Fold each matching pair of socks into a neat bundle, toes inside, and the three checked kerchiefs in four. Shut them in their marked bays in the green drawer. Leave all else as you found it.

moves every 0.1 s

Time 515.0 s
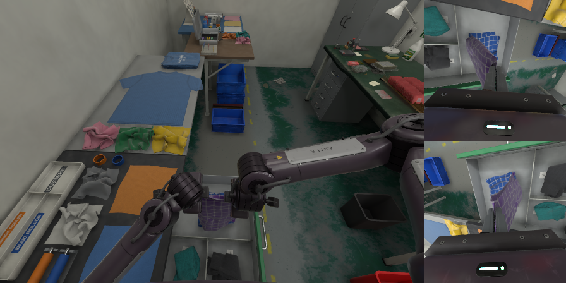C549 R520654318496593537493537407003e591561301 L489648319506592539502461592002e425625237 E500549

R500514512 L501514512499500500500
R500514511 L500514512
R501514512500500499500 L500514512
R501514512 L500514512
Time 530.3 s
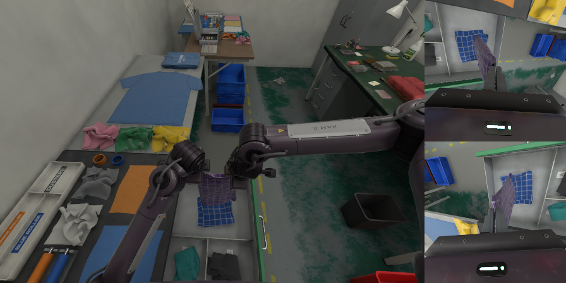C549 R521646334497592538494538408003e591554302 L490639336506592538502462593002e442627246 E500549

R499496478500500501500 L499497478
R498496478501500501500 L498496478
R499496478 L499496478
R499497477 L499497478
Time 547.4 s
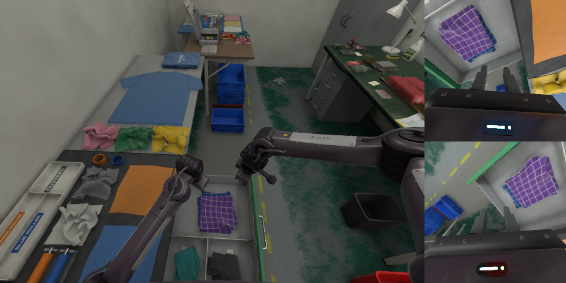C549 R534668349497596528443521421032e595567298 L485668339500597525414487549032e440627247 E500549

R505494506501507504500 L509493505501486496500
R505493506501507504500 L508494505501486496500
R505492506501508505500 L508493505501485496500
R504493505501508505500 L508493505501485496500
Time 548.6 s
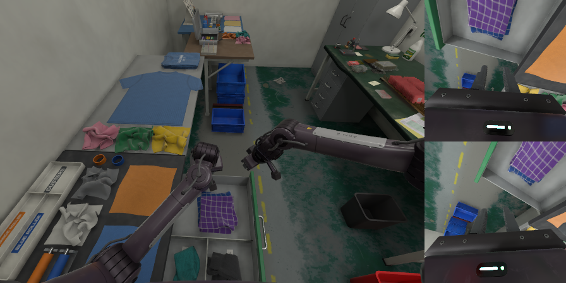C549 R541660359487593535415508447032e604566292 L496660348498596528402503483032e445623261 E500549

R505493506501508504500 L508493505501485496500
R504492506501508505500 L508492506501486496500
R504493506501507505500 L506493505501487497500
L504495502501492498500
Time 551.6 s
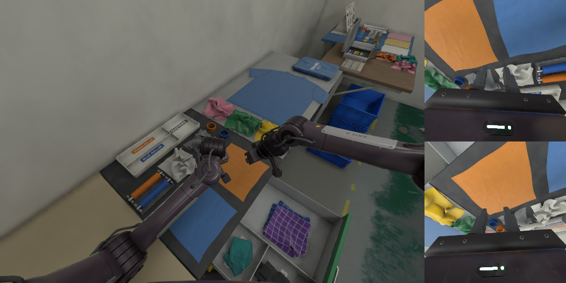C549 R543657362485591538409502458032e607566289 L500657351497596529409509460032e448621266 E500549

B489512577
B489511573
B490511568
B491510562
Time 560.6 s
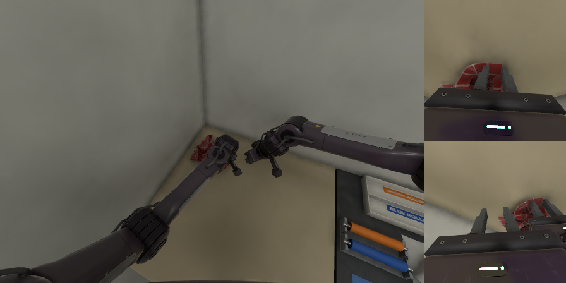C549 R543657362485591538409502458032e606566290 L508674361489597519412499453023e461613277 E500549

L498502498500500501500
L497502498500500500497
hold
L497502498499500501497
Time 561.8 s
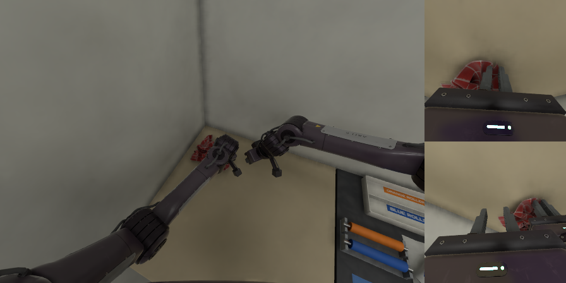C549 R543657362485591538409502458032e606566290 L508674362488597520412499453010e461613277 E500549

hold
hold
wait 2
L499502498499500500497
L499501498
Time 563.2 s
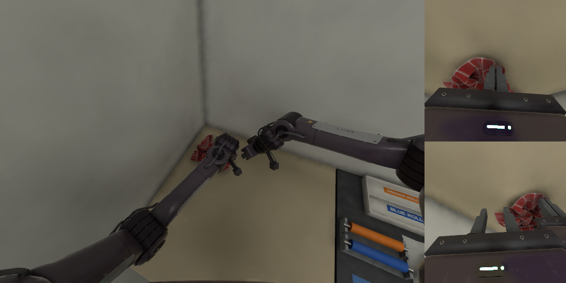C549 R539658370480591537415502448032e601567293 L508671360488597519412499453002e460614276 E500549

R483508525 L491491488
R480510527 L490491487
R480510527 L489491487
R481510526 L490491487
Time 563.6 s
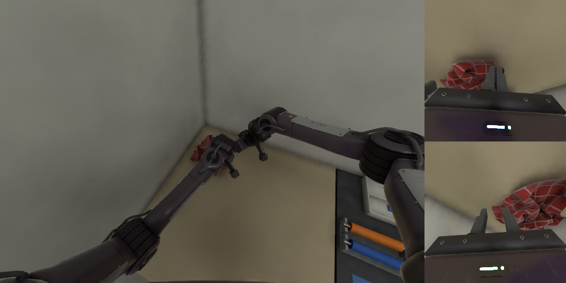C549 R531663382479591536416501446032e587571301 L504667355488597520412499453002e455617272 E500549

R483509524 L491492487
R490504515 L495495491
R497500504 L497498496
R500499498501500500500
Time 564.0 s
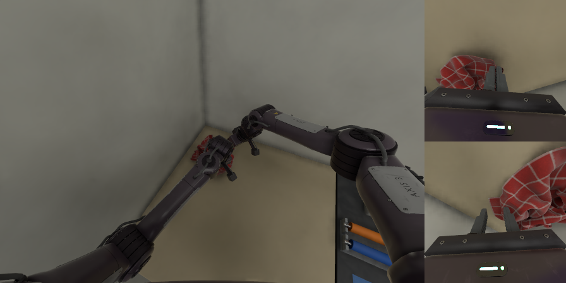C549 R527666389479591536416501446032e577573304 L502665352488597519412499453002e453619270 E500549

hold
hold
R499499499
hold
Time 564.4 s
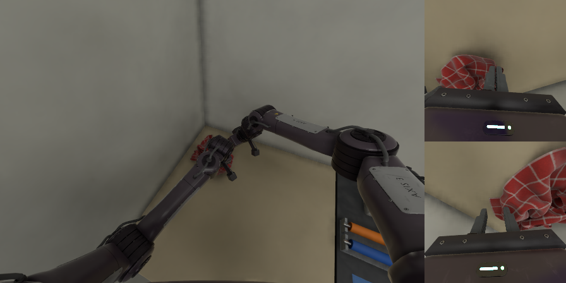C549 R527666389478591537416501446032e577573304 L501665352488597519412498453002e452619270 E500549

L497496493
L494492486
L492490482
L492490482
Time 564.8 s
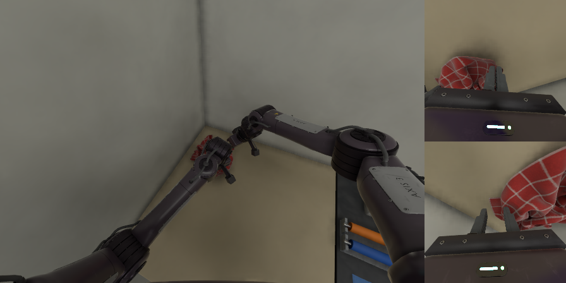C549 R527666389478591536416501446032e577573304 L500662347488597520412499453002e449621267 E500549

L492490482
L493490483
L495493488
hold
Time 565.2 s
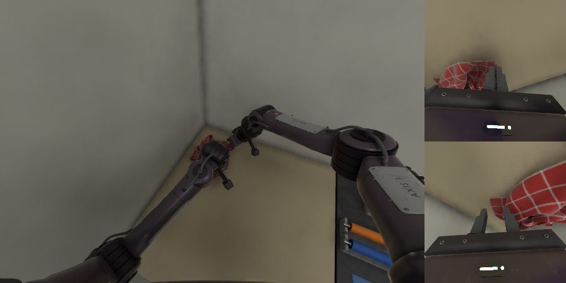C549 R527666389478591536416502446032e577573304 L497658341488597520412499453002e445623263 E500549

hold
hold
hold
hold
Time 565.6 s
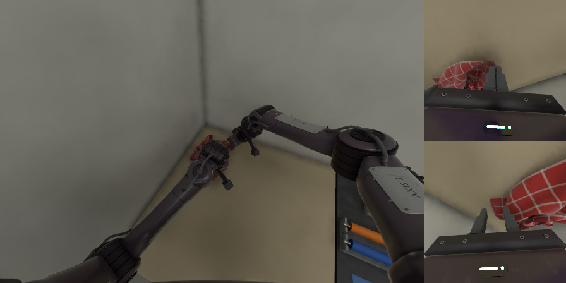C549 R527666389478591536416501446032e577573304 L497659341488597519412498453002e445622263 E500549

R498504502
R497510506
R495512507
R496511507
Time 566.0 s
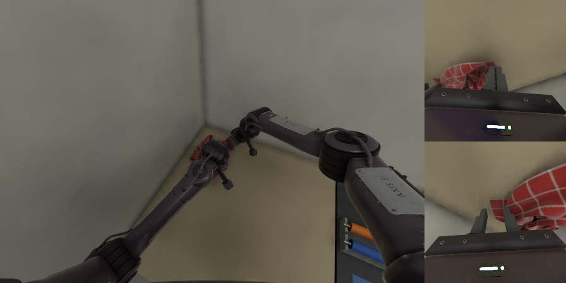C549 R525670392478591536416501446032e571575305 L497659341488597519412498453002e445622263 E500549

R497512504
R498513500
R499508498
hold
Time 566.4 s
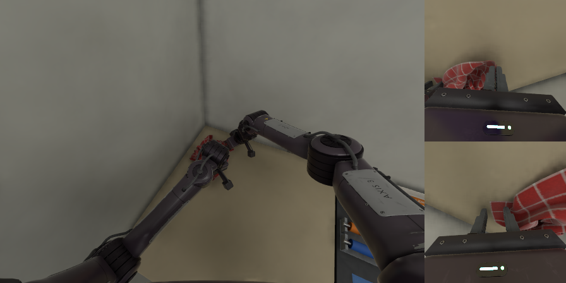C549 R525674394478590537416501446032e565578305 L497658341488597519412499453002e445623264 E500549

hold
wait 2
R500503497500500499497
hold
hold
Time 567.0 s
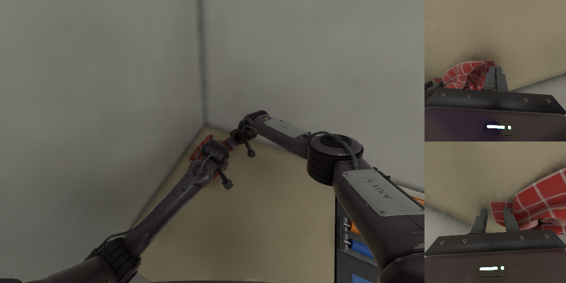C549 R525674394478590537416501446032e565578305 L497659341488597519412499453002e445623264 E500549

hold
R501503498500500499497
hold
R502503498500501499497
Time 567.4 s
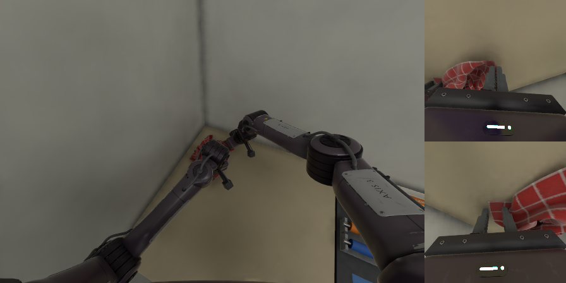C549 R525674394478591536416501446027e565578305 L497658341488597519412499453002e445623264 E500549

hold
R502503499500500499497
hold
R502503498500500499497
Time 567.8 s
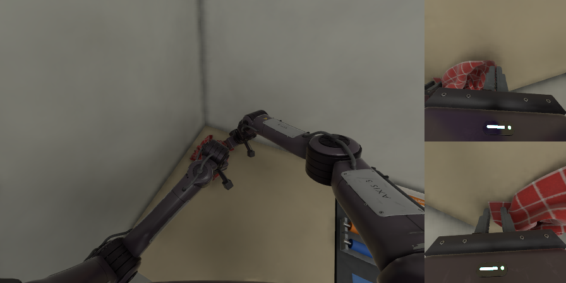C549 R524674394478591536416501446022e565578306 L497658341488597519412499453002e445623264 E500549

R502503498
R502503498501501499497
hold
R503503498500500500497
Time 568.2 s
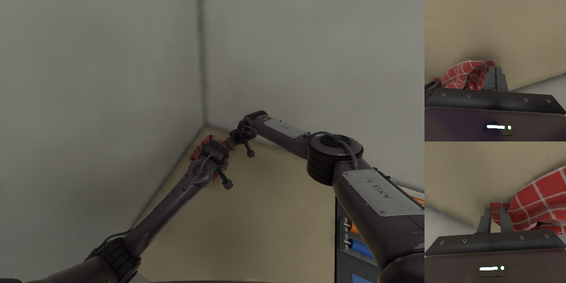C549 R524674394478590537415502447016e566578305 L497658341488597519412499453002e445623264 E500549

hold
R503503498500500499497
hold
R503503498500501499497
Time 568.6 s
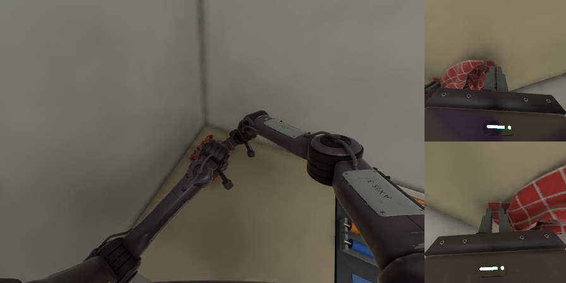C549 R524674394478590537416501446011e566578305 L497658341488597519412499453002e445623264 E500549

hold
R503503498500500499497
hold
hold
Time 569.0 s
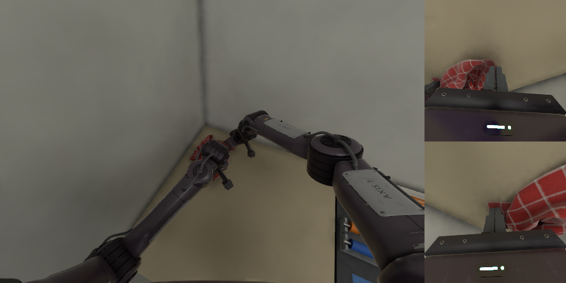C549 R525674394478590537416502446000e566578305 L497658341488597519412499453002e445623264 E500549

R501503497
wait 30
R501499497499501500532
R501495496
R503489494498501499500e504490502
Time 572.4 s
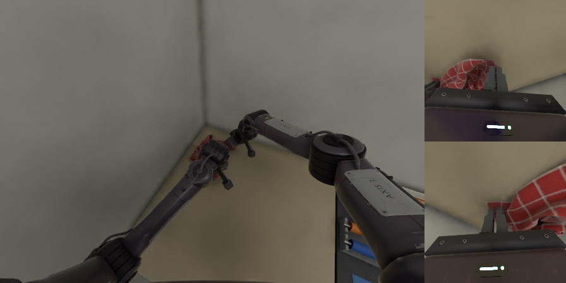C549 R525673393479591536415501447012e566578305 L497659341488597519412499453002e445622263 E500549

R505484491497501498500
R504488492498501498500
hold
hold
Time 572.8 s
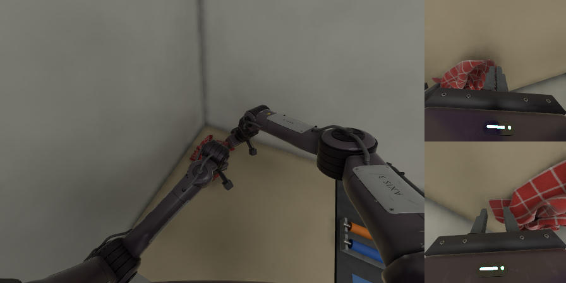C549 R526669391481592534415502448032e570574306 L497659341488597519412499453002e445623263 E500549

hold
hold
hold
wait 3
R499499497
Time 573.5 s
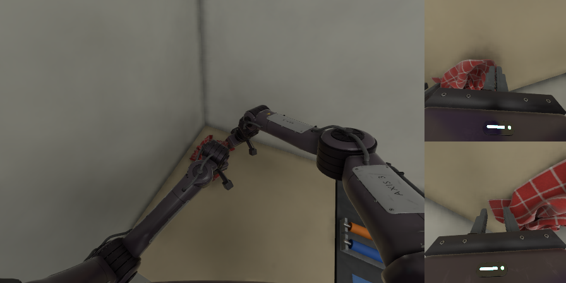C549 R526669391481592534415502448032e569574306 L497659341488597519412499453002e445623263 E500549

R499499497
hold
hold
R500498498
Re498503501 Le504504502
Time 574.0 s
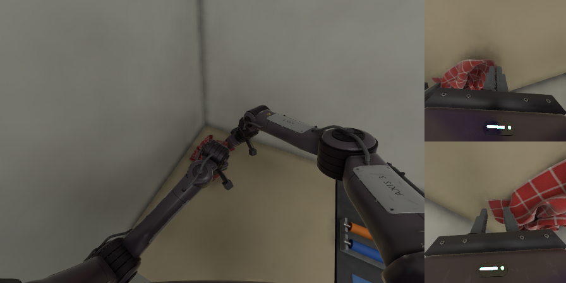C549 R526669391481592534415502448032e570574305 L497659341488597519412499453002e445623263 E500549

Re501505501 L500498499e504508503
Re502507501 Le504512505
Re503508502 Le504513506
Re503509502 L499499499e504515506
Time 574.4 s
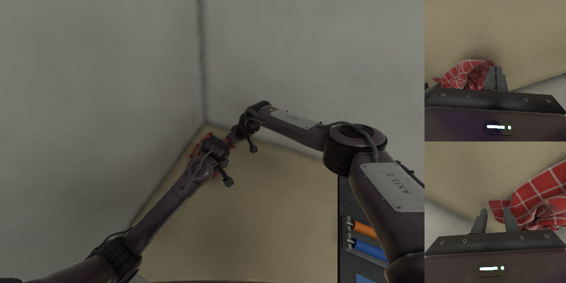C549 R526664391481592534415502448032e573571306 L497653341488597519412499453002e446622264 E500549

Re503510501 Le504515506
Re502510501 Le504515506
Re501509501 L499500499e504513506
Re499507501 Le504511506
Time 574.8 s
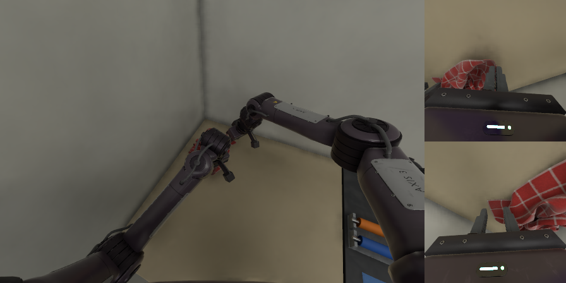C549 R526656391481592534415502448032e576567306 L497645341488597519412499453002e446621266 E500549

R499499499
Re496504501 Le503503503
hold
R500500498
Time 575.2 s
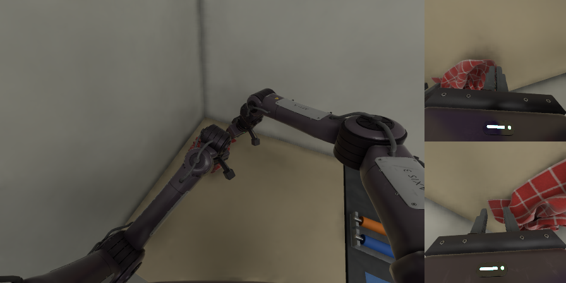C549 R526654391481592534415502448032e576566306 L497643341488597519412498452002e447621267 E500549

hold
hold
R500503500496500497500
R501505501491499494500
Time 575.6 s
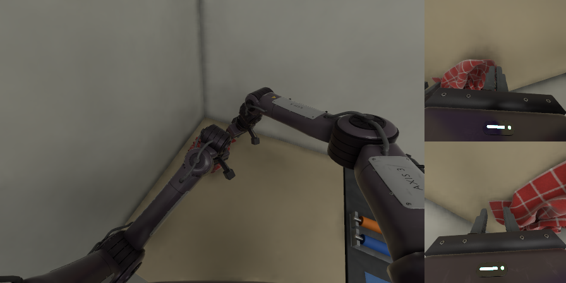C549 R526655391484594530415502448032e573566307 L497643341488597519412498453002e446621267 E500549

R499504501491499494500
R501507498492500495500e445503502
R503507497493500496500e436510496
R499500501497500497500e446512492
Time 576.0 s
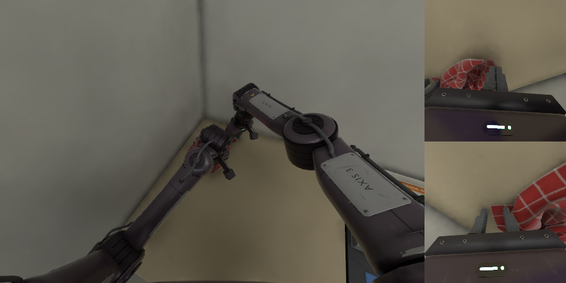C549 R527658392490598518415501447032e550567308 L497643341488597519412498453002e447621267 E500549

R495501500
R499505497
hold
hold
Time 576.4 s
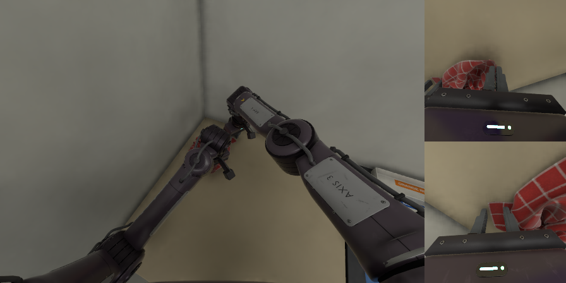C549 R526659393490598518415502447032e543570307 L497643341488597519412499453002e447621267 E500549

R502503496
R502503496500500500497
hold
hold
